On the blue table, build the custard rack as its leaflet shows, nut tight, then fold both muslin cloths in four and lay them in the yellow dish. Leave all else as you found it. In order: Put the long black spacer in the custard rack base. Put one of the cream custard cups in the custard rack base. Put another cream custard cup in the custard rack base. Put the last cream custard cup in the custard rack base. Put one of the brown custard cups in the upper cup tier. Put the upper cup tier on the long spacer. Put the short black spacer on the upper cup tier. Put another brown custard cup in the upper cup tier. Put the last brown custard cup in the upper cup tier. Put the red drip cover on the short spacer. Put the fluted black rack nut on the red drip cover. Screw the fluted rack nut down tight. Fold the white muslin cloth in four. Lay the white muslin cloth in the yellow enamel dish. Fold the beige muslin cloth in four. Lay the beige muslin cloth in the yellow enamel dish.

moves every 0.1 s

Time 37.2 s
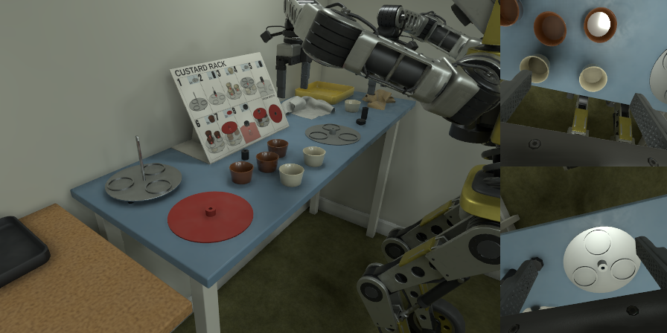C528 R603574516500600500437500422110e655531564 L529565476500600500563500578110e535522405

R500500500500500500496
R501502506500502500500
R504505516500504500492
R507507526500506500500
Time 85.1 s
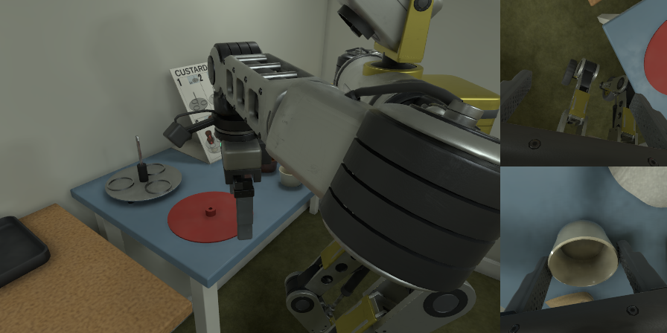C528 R614614601518597516434500575072e607552520 L494579354500600500488500599110e520528287

hold
R500500500500500500496
hold
R500500500500500500496
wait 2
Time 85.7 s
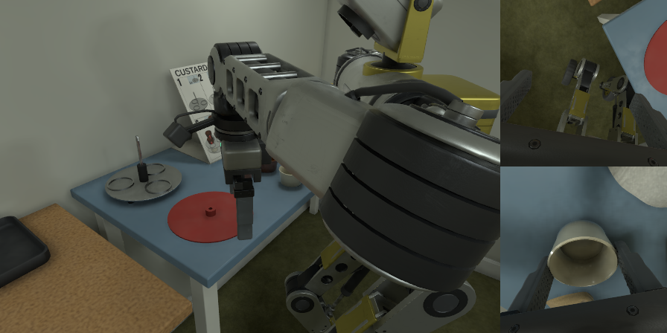C528 R614614601518597516434500575067e607552520 L494579354500600500488500599110e520528287

R500488500
R500476500
R498466498e504487497
R493462494
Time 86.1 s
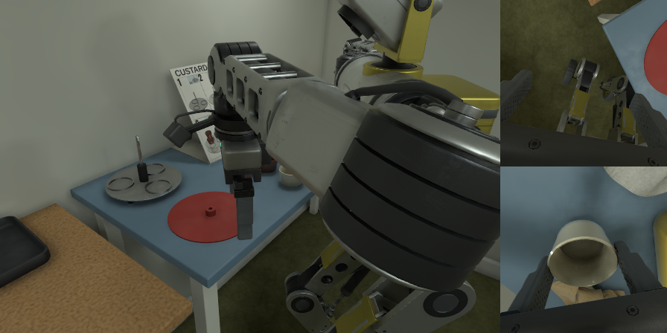C528 R613602600518597516434499575067e608548519 L494579354500600500487500599110e520528287

R484469485500496500500
R475480476499492500500
R470489472499491500500
R467494471500491500500
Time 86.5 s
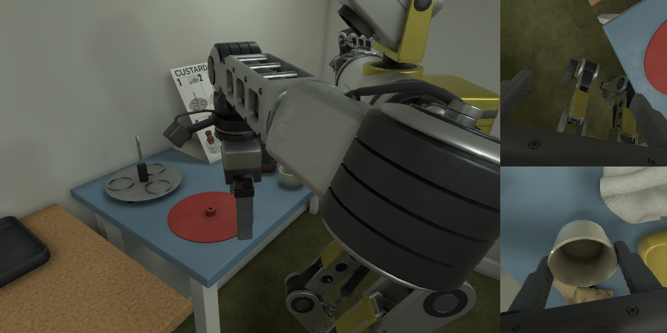C528 R602594590517597518426500567067e615542513 L494579354500600500488500599110e520528287

R467496470500491500500e514498486
R467496469499491501500e512501487
R467496469499491501500e509500490
R467496470499491500500e506499493
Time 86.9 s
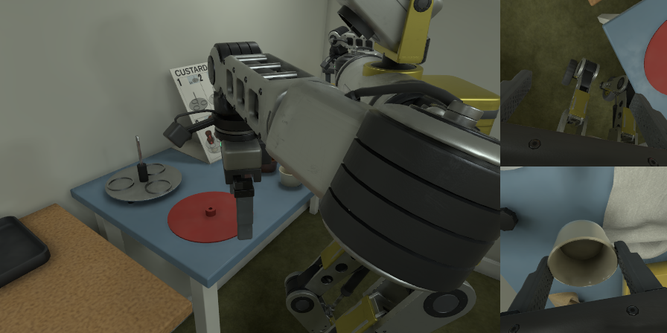C528 R589592578514597520418500558067e621542507 L494579354500600500488500599110e520528287

R466496470499491500500
R466496470500492500500
R467495470500492501500
R467495470499491501500e499499501
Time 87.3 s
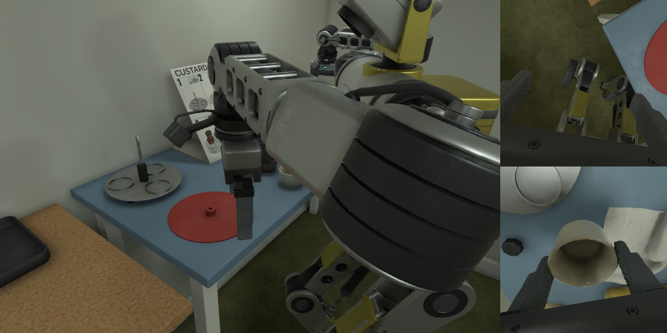C528 R572590564511597522411500545067e622540505 L494579354500600500488500599110e520528287

R467496470499491500500e497500504
R467496470500491500500e495501506
R468496469500491500500e494499507
R469496469499490500500e492499509
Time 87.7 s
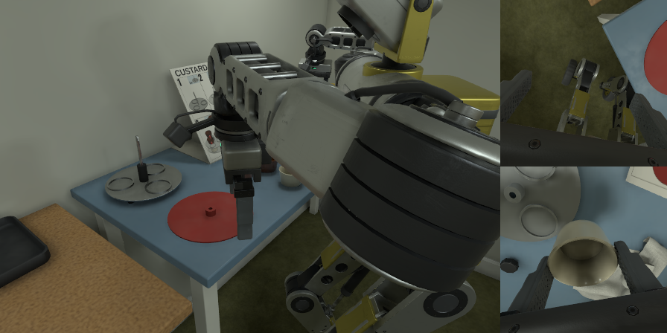C528 R558588550508597523405500532067e620540508 L494579354500600500488500599110e520528287

R469497468499489500500e490501511
R470498467499488500500
R470498467500488501500
R470499467500488501500
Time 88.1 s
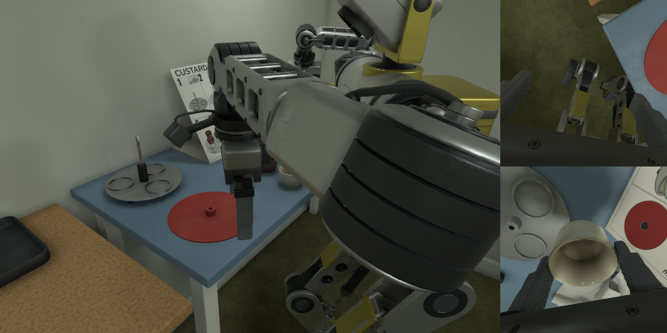C528 R544587536503597524401500514067e615540513 L494579354500600500488500599110e520528287

R470499467499488500500
R470498467499488500500e474502520
R471498467500489500500e470504521
R471499467500489500500e465504521
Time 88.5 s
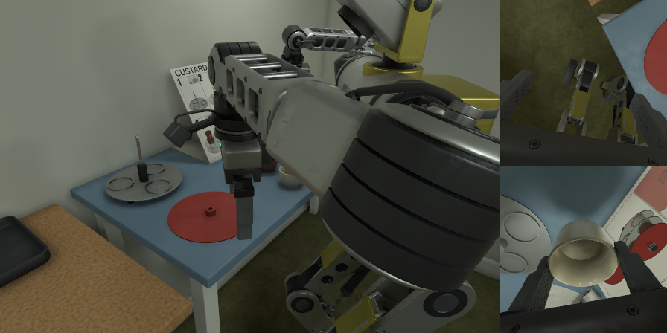C528 R531586521499597524400500497067e603540522 L494579354500600500488500599110e520528287

R470499467500488500500e459505521
R470498467500488500500e454508520
R470498467499488501500
R470499466499488500500
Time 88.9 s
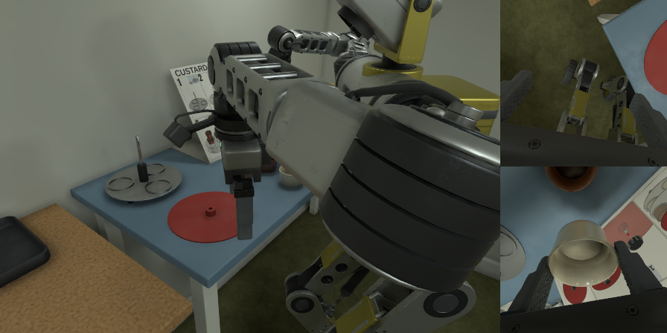C528 R519586508495597523402500480067e584543531 L494579354500600500488500599110e520528287

R470499466500488500500
R470499467500488500500
R470499467500488500500
R469500467500489501500
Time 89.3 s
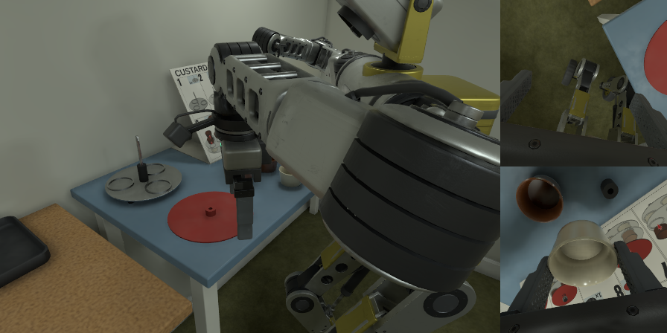C528 R504585492491597522408500461067e557549533 L494579354500600500488500599110e520528287

R469501468500489501500
R469501468499488500500e451503485
R469501467499488500500e456494484
R469502467500488501500e460489483
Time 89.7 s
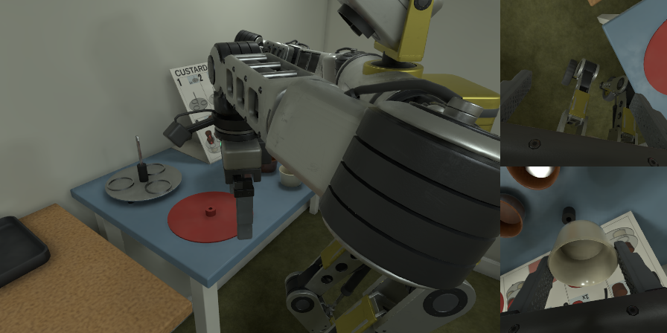C528 R490586477487597520416500445067e535551527 L494580354500600500488500599110e520528287

R469502467500488501500e464484481 Le500502500
R469501468500489500500e466483479
R469500468500489500500
R469501468499488500500
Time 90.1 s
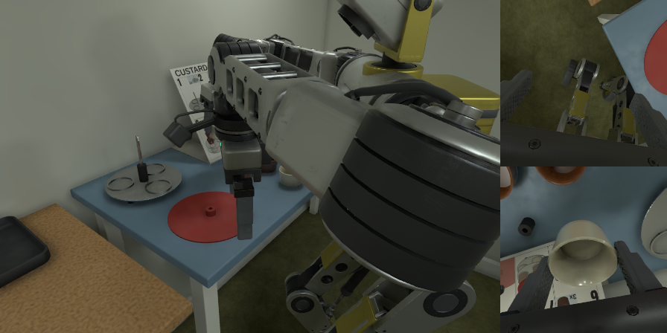C528 R476587463484597518427500431067e519545518 L494579354500600500487500599110e520528287

R469502467499488501500
R469502468500488501500
R468503469500488500500
R467505470500489500500
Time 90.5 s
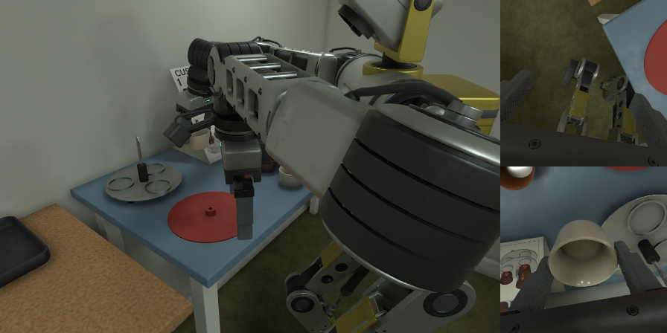C528 R461588449481597514441500419067e506545506 L494579354500600500487500599110e520528287

R466508473499490501500
R464512476499490501500
R463515480500490501500
R464516482500491501500
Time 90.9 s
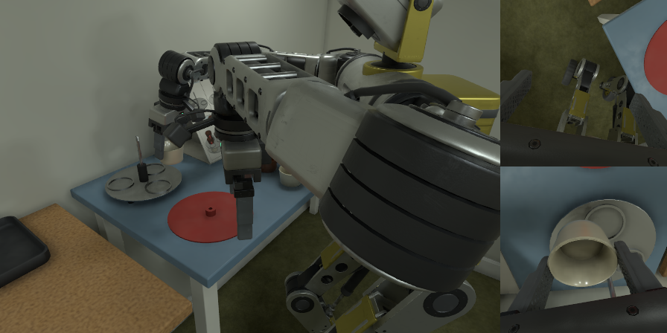C528 R445594439479597511454500411067e498547494 L494579354500600500488500599110e520528287

R471518486499493500500
R478521491500495500500
R488520496500497501500
R497515499
